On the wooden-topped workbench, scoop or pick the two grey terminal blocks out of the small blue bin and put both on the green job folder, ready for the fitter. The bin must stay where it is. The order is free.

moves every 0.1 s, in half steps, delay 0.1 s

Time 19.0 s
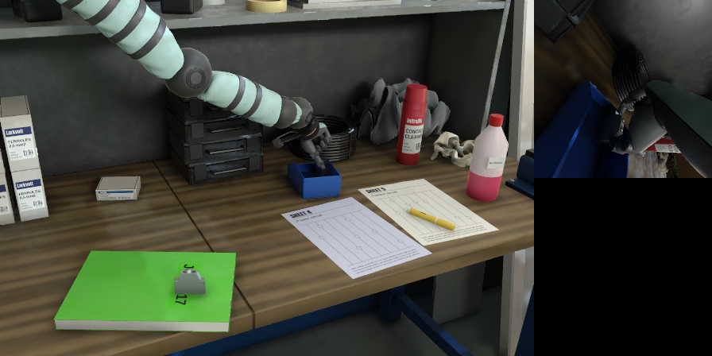C525 R538647595546588508496493600028t515517624i523576625m505544574r489540566l473537560e460567520

hold
Rt500503500i500497500
Rt500505500i500495500
hold
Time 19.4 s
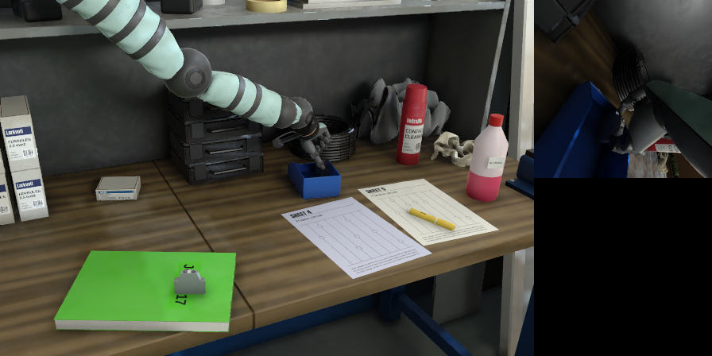C525 R538647595546588508496493600025t515519624i523573625m505544574r489540566l473537560e460567520

Rt500504500i500495500
Rt500499500i500499500
Rt500505499i499494499m500500499r500500499l500500499
Rt501511498i499489497m500500497r500500497l500500497
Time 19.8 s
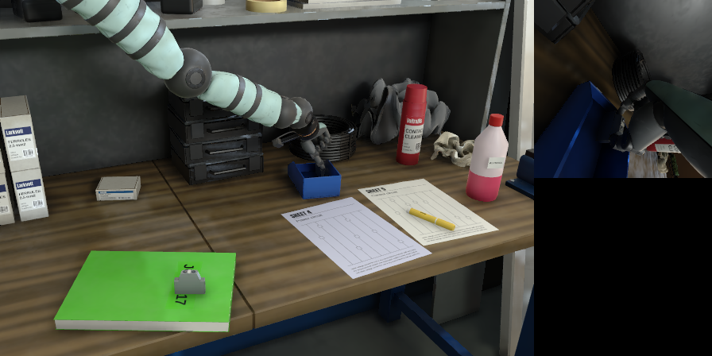C525 R538647595546588508496493600023t515520624i523571626m505544574r489540566l473537559e460568520

Rt501515497i499486496
Rm500500497r500500497l500500497
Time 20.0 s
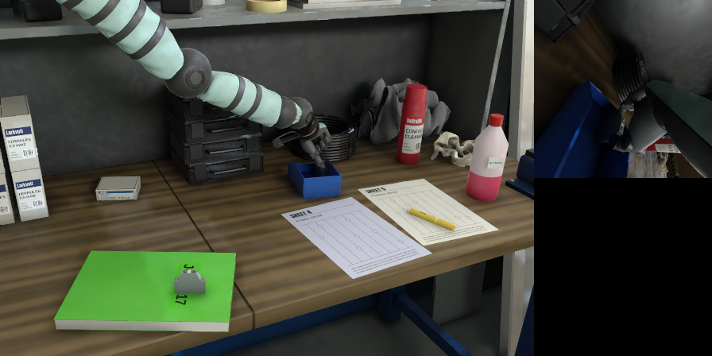C525 R538647595546588508496493600023t514520624i523571626m505544572r489540564l473537557e460568520

Rm500500497r500500497l500500498
Rm500500497l500500498
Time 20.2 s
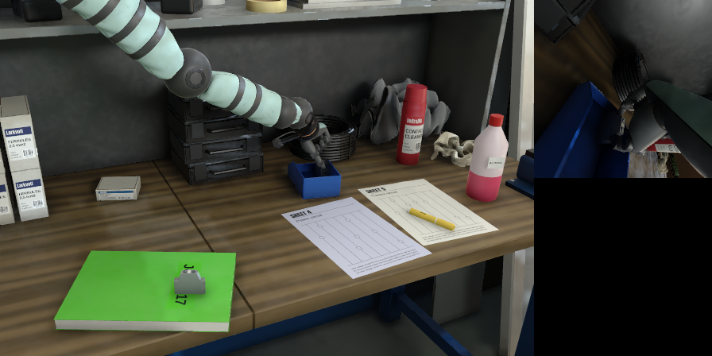C525 R538647595546588508496493600023t514520624i523571625m505544570r489540562l473537556e460568520

Rm500500497r500500497l500500498
hold
R500490500m500500497r500501497l500501498
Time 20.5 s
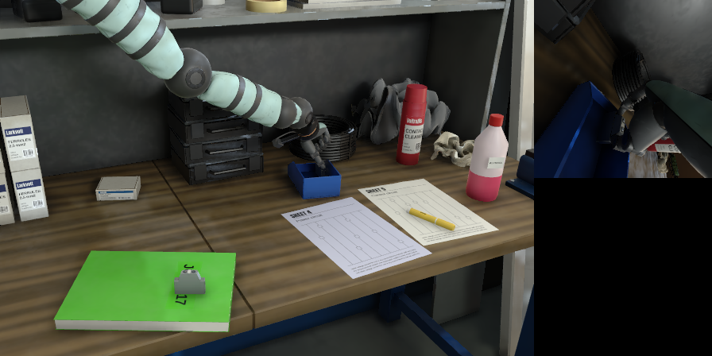C525 R538647595546588508496493600023t514520624i523571625m505544567r489540559l473537554e460567520

R500472500
R500452500m500500497r500501498l500501498
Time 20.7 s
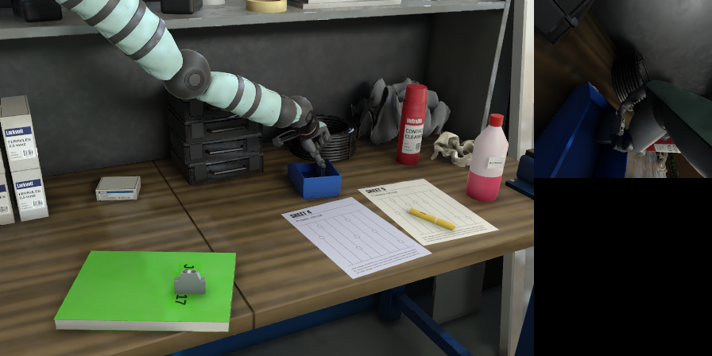C525 R538644595546588508496493600023t514520624i523571625m505544566r488541558l473538553e458569519

R500434500
R496430492502508501500
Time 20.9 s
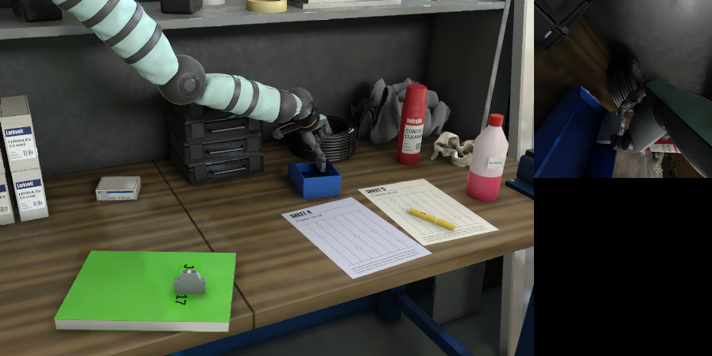C525 R538637595546588508496493600023t514520624i523571625m505544564r488541557l473539552e456572518

R491440479507522503500m500501499r500501499l500501499
R478458462511530506500
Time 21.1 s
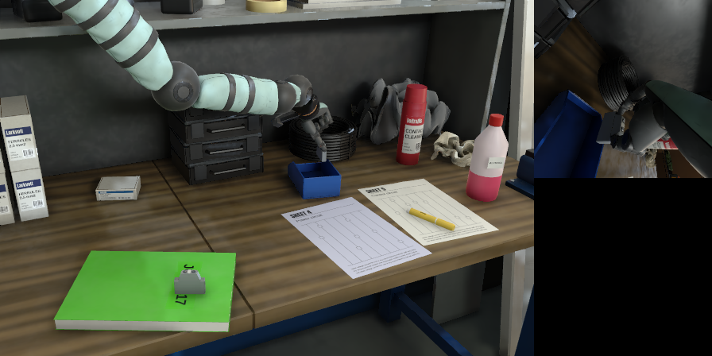C525 R537630593546588507504490599023t514520624i523571625m505544564r488541557l473539551e451576515

R467474445512534507500
R459486431511536504500
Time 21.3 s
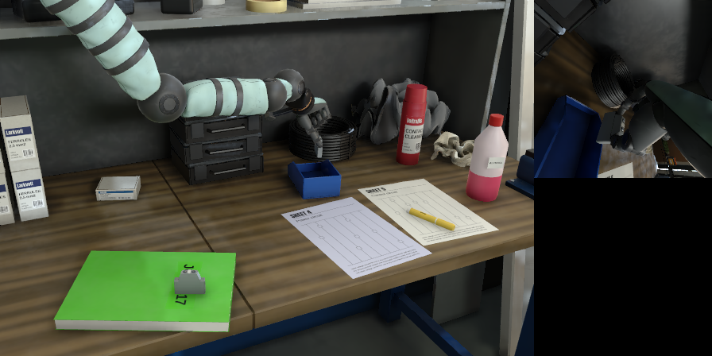C525 R534627587544589505517486598023t514520624i523571625m505545563r488542556l472540551e443581511

R452496422509536505500
R451500415507534505500
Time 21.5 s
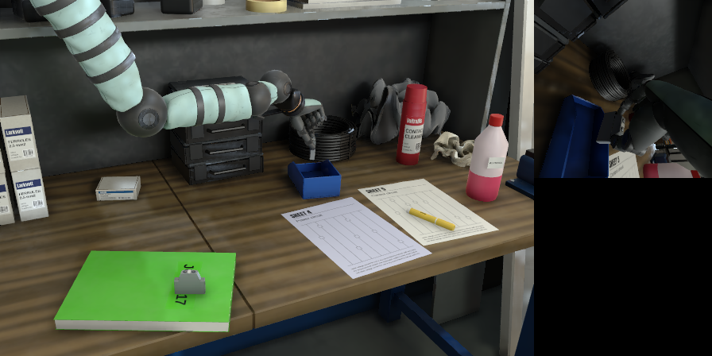C525 R528626578543590502530483594023t514520624i523571625m505545563r488542556l472540551e433587505

R450500411504534506500
R447500408502534507500
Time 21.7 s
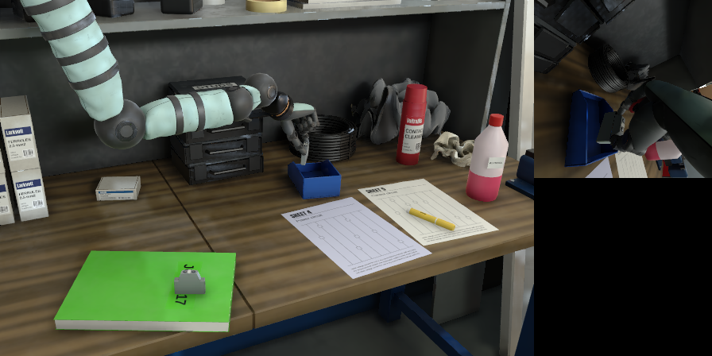C525 R522626568541591499543482589023t514520624i523571625m505545563r488542556l472540551e424590500

R447498408500532506500
R446500405496530505500
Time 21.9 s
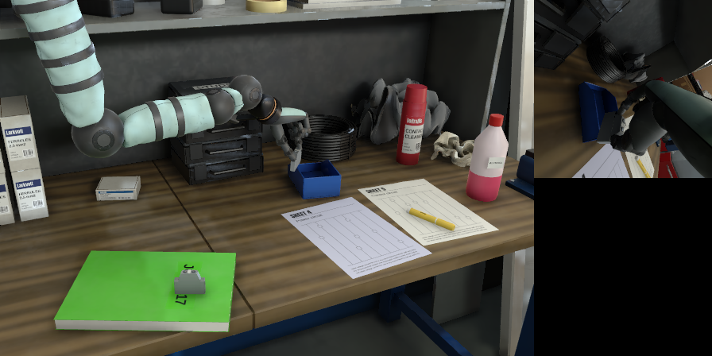C525 R516626558538592495554483583023t514520624i523571625m505545563r488542556l472540551e414592495

R448500406494528504500
R447500408493524506500
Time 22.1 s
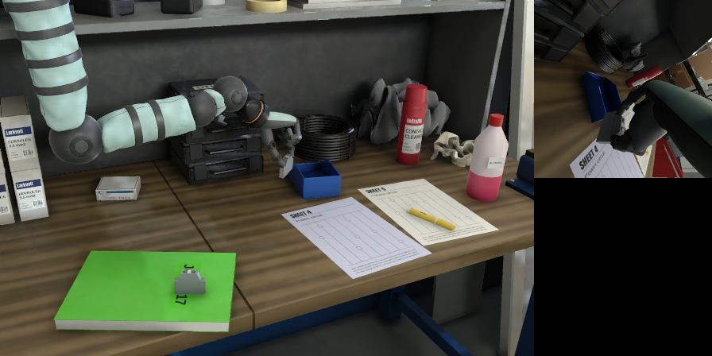C525 R510626547536593489563485577023t514520624i523571625m505545563r488542556l472540551e406593491

R447502408491522507500
R448502406489522507500
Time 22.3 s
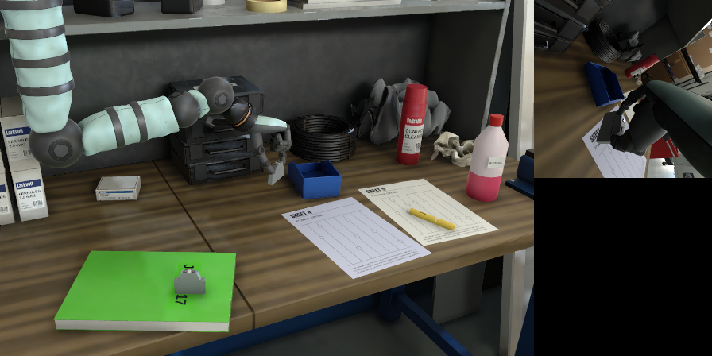C525 R505626539533593485568488573023t514520624i523571625m505545563r488542556l472540551e402593489

R448502406487520506500
R448502406487518506500
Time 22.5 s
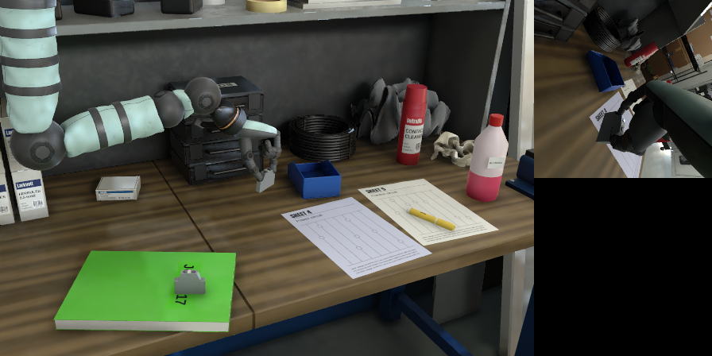C525 R498626526528593478575493566023t514520624i523571625m505545563r488542556l472540551e391592483

R448502406487516506500
R448502406487518506500
